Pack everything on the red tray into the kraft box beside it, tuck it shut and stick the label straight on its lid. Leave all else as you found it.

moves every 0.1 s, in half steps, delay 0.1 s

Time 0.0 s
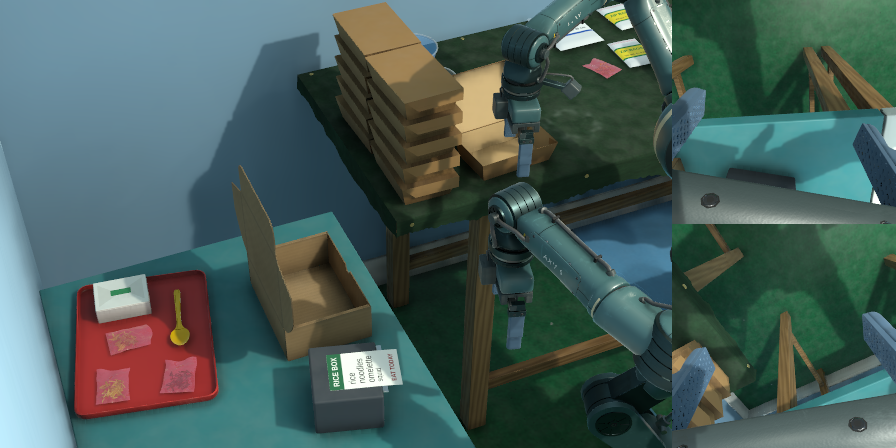C539 R568783638500600499506499400110e620724693 L553795550499600500507500400110e597752490

hold
R500496500 L500496500
R500488500e500488500 L500488500e500488500
R500478500e500476500 L500478500e500476500
R500468500e500466500 L500468500e500466500
R500458500e500460500 L500458500e500460500
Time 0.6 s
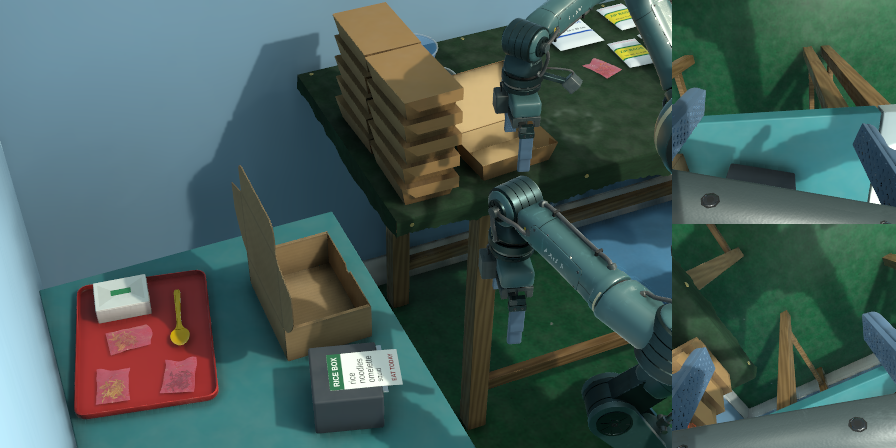C539 R568778638501600499506499400110e620720693 L553790550499600500507500400110e597748490

R500448500e503456499 L500448500e499454502
R500450500e503456499 L500450500e499456502
R500458500e500458500 L500456500e500458500
R500460500e499458502 L500460500e500458500
R500456500e500458500 L500458500e500456500
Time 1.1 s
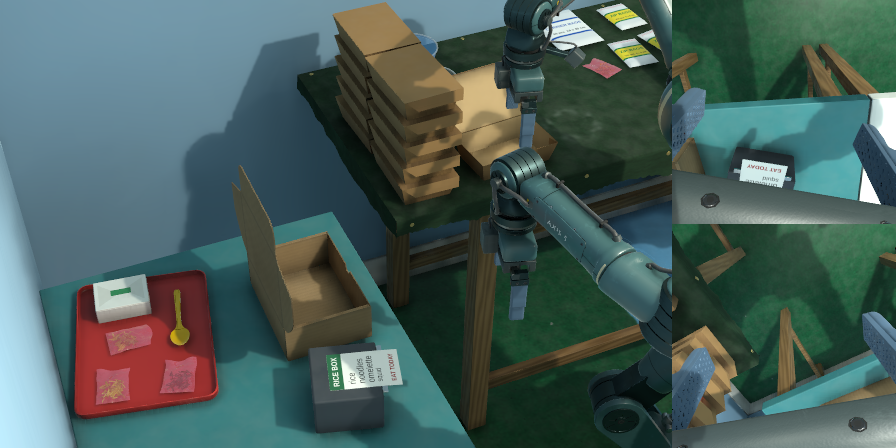C539 R568764638501600500506499400110e620708692 L553776550499600500507500400110e597736490

R500458500e500458500 L500458500e500458500
R500460500e500458500 L500458500e500460500
R500460500e500458500 L500458500e500460500
R500460500e500460500 L500460500e500460500
R500460500e500460500 L500462500e500460500
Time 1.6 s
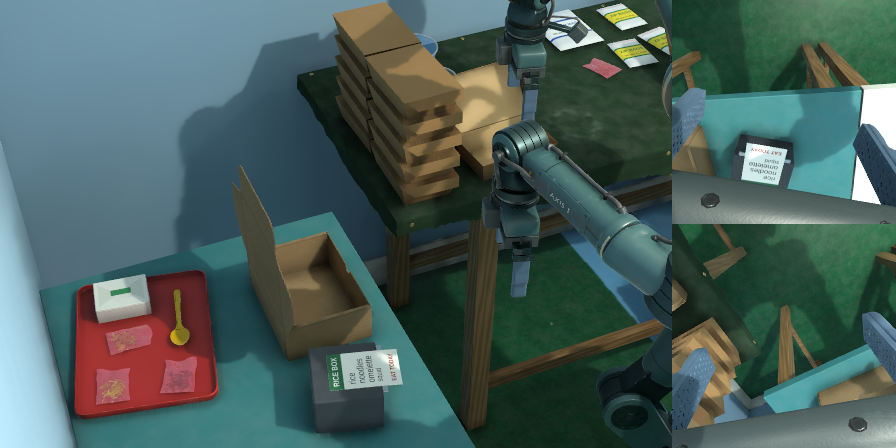C539 R568754638501600500506499400110e621697692 L553766550499600500507500400110e597725490

R500460500e500460500 L500460500e500458500
R500460500e500460500 L500460500e500460500
R500462500e500460500 L500462500e500462500
R500462500e500460500 L500462500e500460500
R500460500e500460500 L500460500e500460500
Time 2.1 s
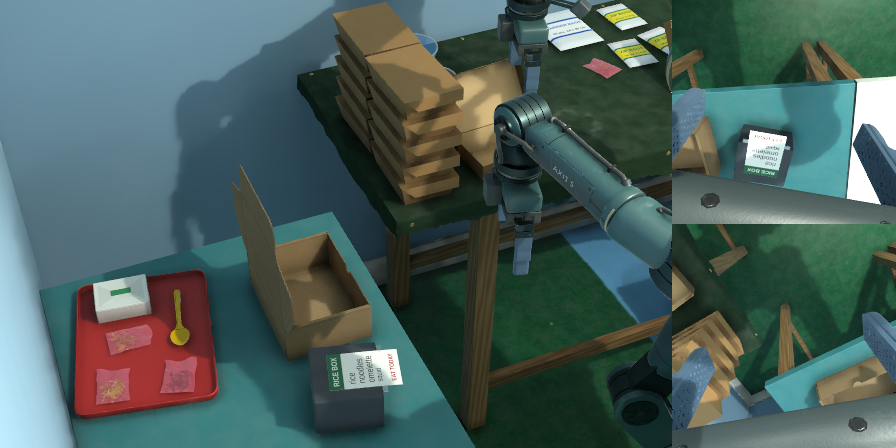C539 R568742638501600500506499400110e621686692 L553754550499600500507500400110e597714490

R500460500e500460500 L500460500e500460500
R500462500e499460502 L500464500e500462500
R500470500e497462501 L500470500e499464497
R500482500e497472501 L500480500e499474497
hold
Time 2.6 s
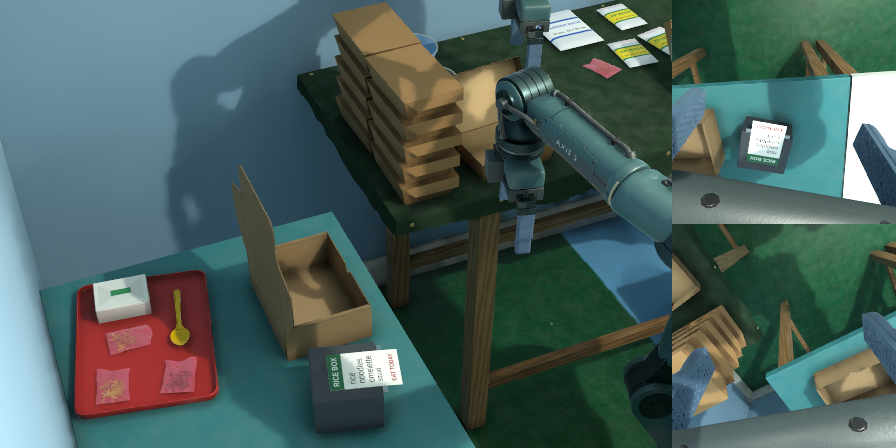C539 R568734638500600500506499400110e620676693 L553746550499600500507500400110e597704490

hold
hold
hold
hold
R500498500500500500460 L505518493501480496500
R500498500500500500460 L512540485503460493500
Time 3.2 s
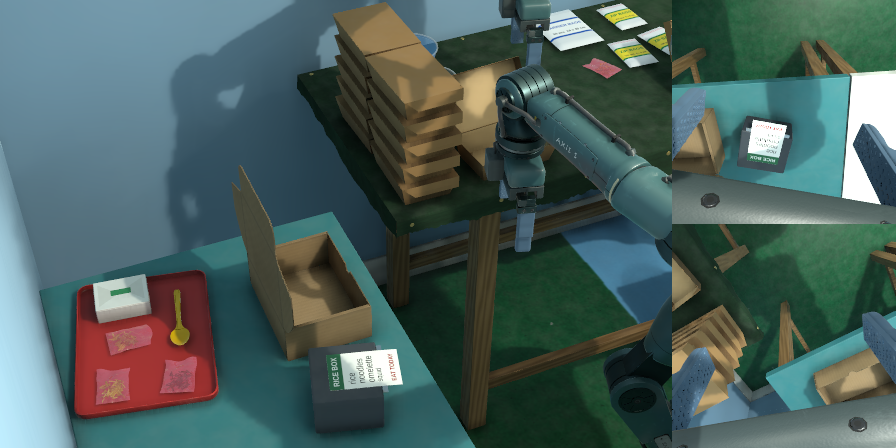C539 R568735638501600499506499400110e620676693 L553746550499600500509500400110e597705490

R500498500500500500460 L516556481506448490500
R500500500500500500460 L516560481507440488493
R500500500500500500460 L518562481507436488500e516524470
R500500500500500500460 L518562481509438488489e519522469
R500500500500500500463 L516560481508438490500
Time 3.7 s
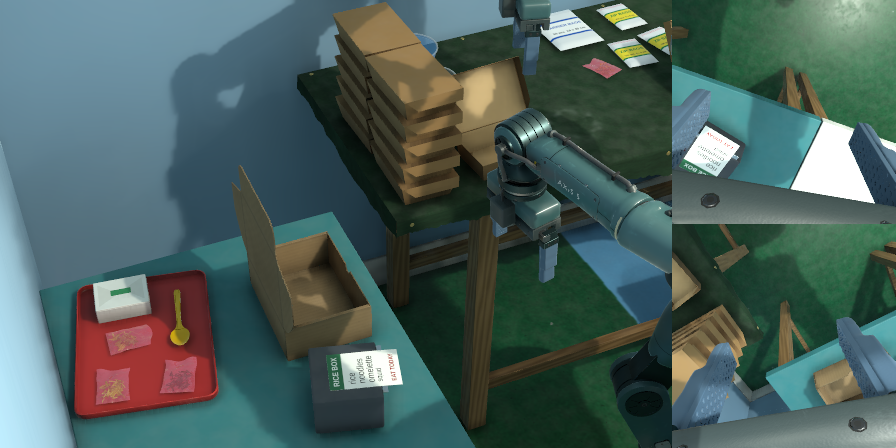C539 R568734638501600499506499400066e620676693 L557762545508599508558502419099e601712481

L515562482510438491488
R500500500 L515562482510438491500
L514560482512438492482
L514560482511438494500
L514560482511438494485
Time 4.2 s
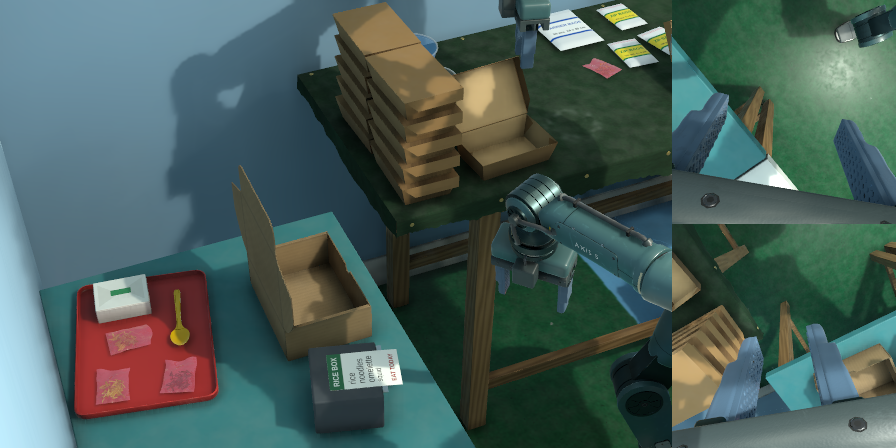C539 R568734638501600499506499400034e620676693 L561779540507597523593502464070e609721471

L510550485510448495500e535520471
L508538490508462497500e524510482
L504518495505478498500
L501506498
L500500500500500500500
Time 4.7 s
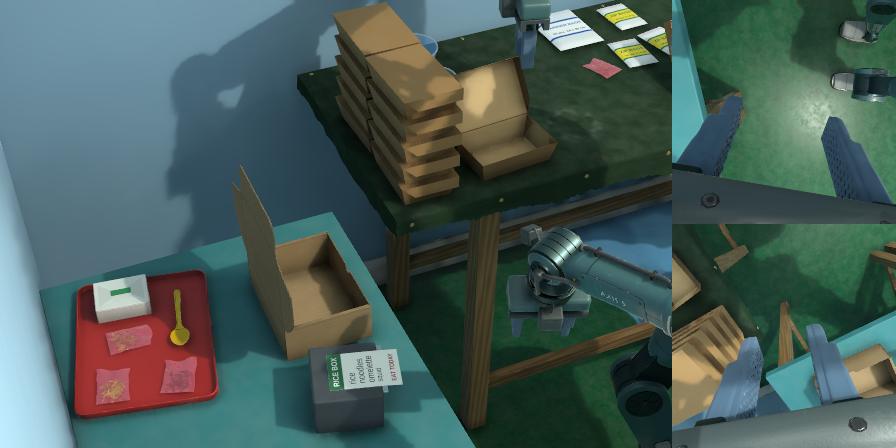C539 R568734638501600499506499400034e620676693 L563789537500595532600500500060e615724467

hold
hold
R499500502
R499498508500504500500
R498496516499508502500
R496494522497512503500e517500511
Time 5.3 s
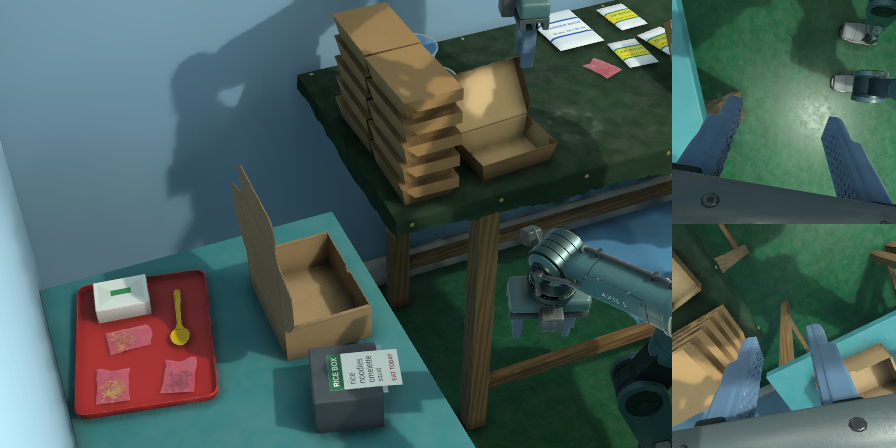C539 R568734640500600499504499400034e621676694 L563789537500595531600500500060e615724467

R497492531497518503500e525498512
R496490539495522502500e530502516
R495488545494524504500e534506522
R497490552492528503500e537508525
R499490558490532505500e543510527
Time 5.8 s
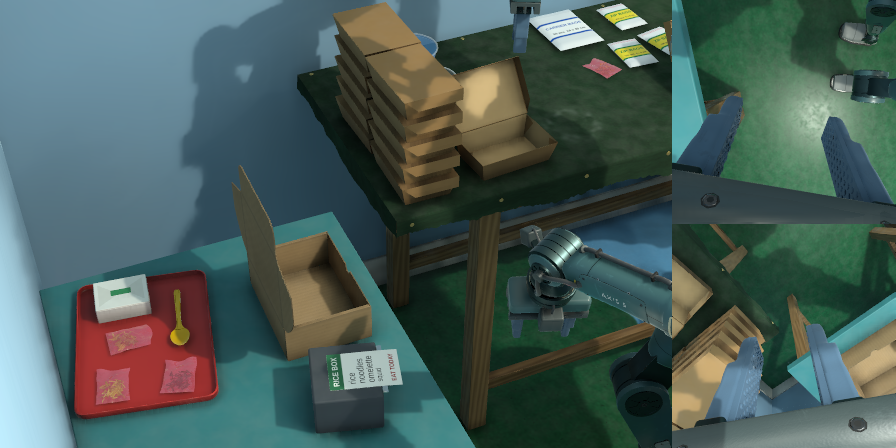C539 R567732649497600495486494401034e629677699 L563789537500595531600500499060e615724467

R502492561488534504500e547516529
R503494563486536503500e548520531
R504498566484538502500e548526531
R507504565482538502500e550530532
R512510563478538500500e547538533
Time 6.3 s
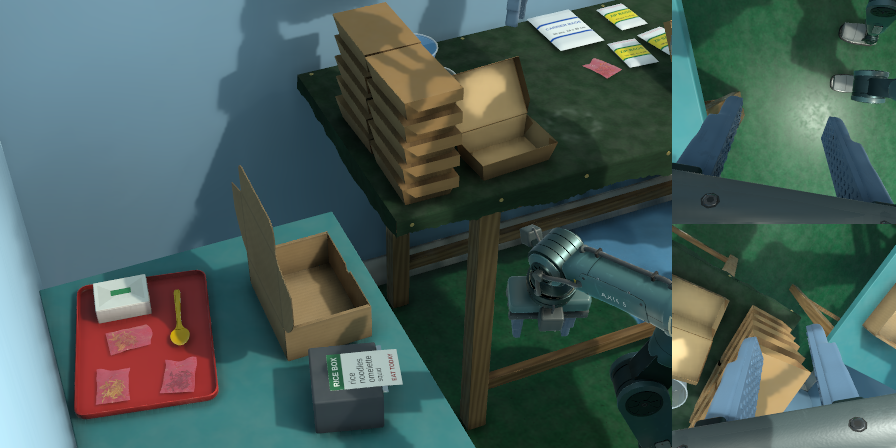C539 R567730668489598482451479415034e642684707 L563789537500595531600500500060e615724467

R512516558475538499500e545544533
R511524554473536498500e542550531
R510530547472534495500
R507534537471534493500
R504540527469532492500e520562527
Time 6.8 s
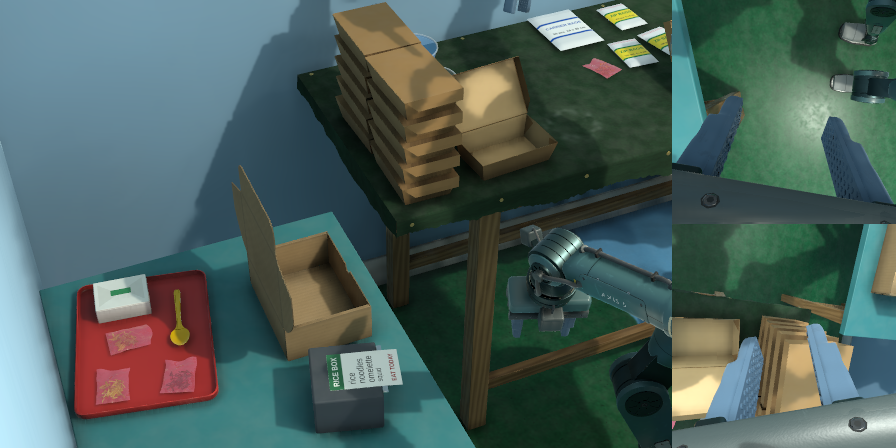C539 R570736681483591463428463441034e653698716 L563789537500595531600500500060e615724467

R501546515469526490500e511568526
R497548503468522488500e500568522
R493550491469520486500e495566518
R488548480471516487500e488564515
R486546471472512485500e479558511
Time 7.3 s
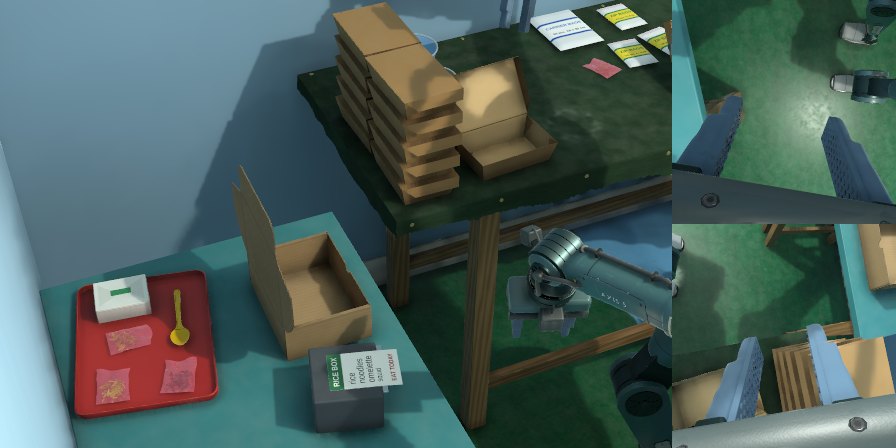C539 R569748682482579441414459471034e653716722 L563789537500595531600500500060e615724467

R483544461475508482500e471552508
R481540454478506481500e461548506
R481534450481502482500e458540503
R480530445485500483500e456532498
R482528446489500483500e455526495
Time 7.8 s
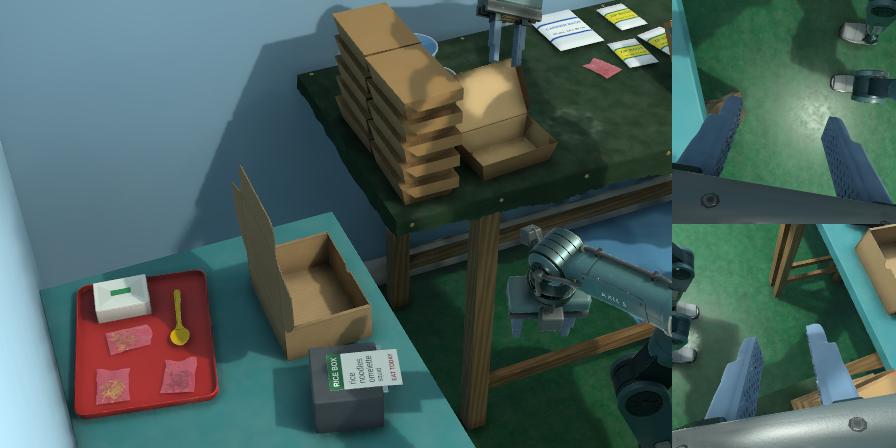C539 R564759669491566426406470485034e642728722 L563789537500595531600500500060e615724467

R484524447492498482500
R486520447494498483500
R486516452498498484500
R489512457501496487500
R490510460502496488500e459502490
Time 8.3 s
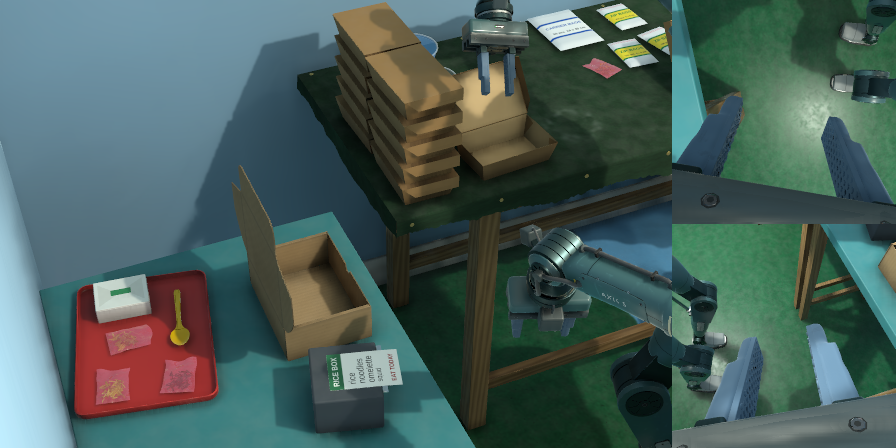C539 R560764657502564423403484484034e630735720 L563789537500595531600500500060e615724467

R492510465504498489500
R494506472506498490500e471480493
R496508477506498490500
R494504483507500492500
R495508485507500494500
